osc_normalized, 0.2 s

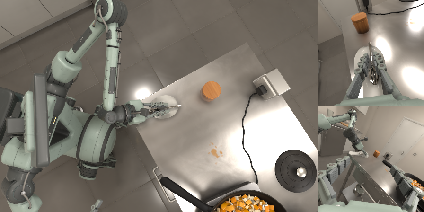R 457 -159 1097, 18 98 -12, 95 -15 27, 116. L 512 217 950, 73 40 -56, 48 -88 0, 15. Camera 525 80 1866, -4 15 -99, 96 27 1

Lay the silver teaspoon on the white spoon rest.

[0.000, 0.000, 0.000, 0.000, 0.000, 0.000, -1.00, 0.000, -0.001, -0.002, 0.000, 0.000, 0.000, 0.74]
